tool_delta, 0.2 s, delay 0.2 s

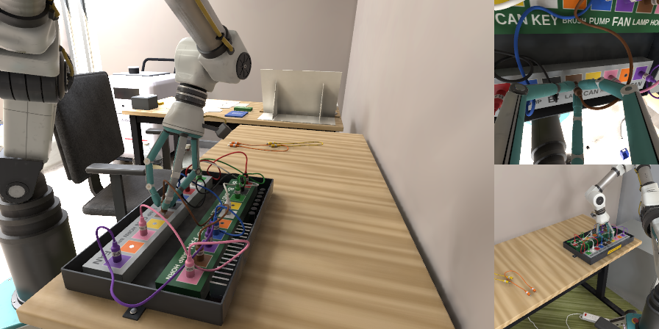R -159 287 523, -24 94 -26, -65 -35 -67, 7, tips 0 -9 197, 9 4 198, -9 7 198. Base. Camera 346, 1 36 93, 100 -2 0

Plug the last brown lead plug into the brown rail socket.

R502500504500500500501t500513495i480489491m520486490 B500500500
